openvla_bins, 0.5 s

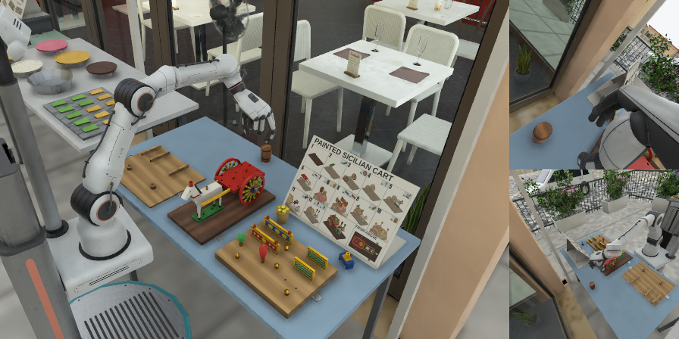R 10 -141 1707, -3 81 59, 88 31 -37, 65, tips 21 23 176, 33 110 178, 9 110 178, -14 57 94, -30 55 85. Base. Camera 1048, 3 -81 -59

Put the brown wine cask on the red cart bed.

156 137 204 127 115 121 123 128 128 128 128 128 128 128 128 128 128 128 128 128 128 128 128 128 128
